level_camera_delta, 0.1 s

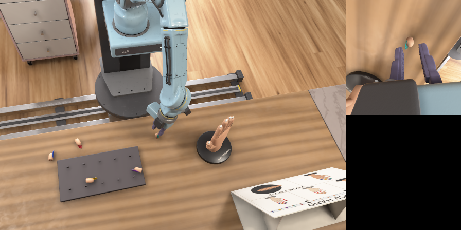R 59 1070 538, -19 96 -18, -69 0 72, 24. Base. Camera 1129, 9 87 49, 100 -10 0

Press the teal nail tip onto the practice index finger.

R500505500499500500500
